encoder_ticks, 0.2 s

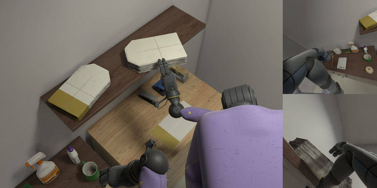R joints -25 13 21 114 -100 -65 99, 260 -589 536, 22 -96 -14, 6 -14 99, 83, tips 17 -11 104, 26 92 106, 7 92 106. L joints 107 13 -84 108 72 -97 92, 414 -6 709, 0 0 -100, -100 0 0, 83, tips 17 11 104, 26 -92 107, 7 -92 107. Torso joints 707. Camera 334 289 1576, 2 -58 -81, -100 0 -2
1765,2196,2283,3345,908,1309,3170,83,17,-11,104,26,92,106,7,92,106,3265,2200,1097,3274,2865,940,3097,83,17,11,104,26,-92,107,7,-92,107,707

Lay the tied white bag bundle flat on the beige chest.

1774,2211,2297,3326,921,1319,3177,83,16,-11,104,26,92,107,7,92,107,3265,2200,1097,3273,2865,940,3097,83,17,11,104,26,-92,107,7,-92,107,707
